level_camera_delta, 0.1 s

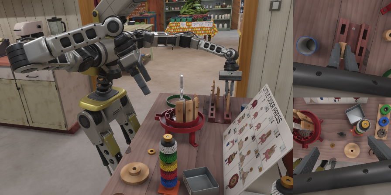R -16 268 708, 42 91 -1, -3 0 -100, 110. L 407 506 1114, -12 91 -40, -96 0 28, 11. Base. Camera 1394, -2 41 91, 100 6 0

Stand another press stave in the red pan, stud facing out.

R500500500 L496475498500504500497 B500500500
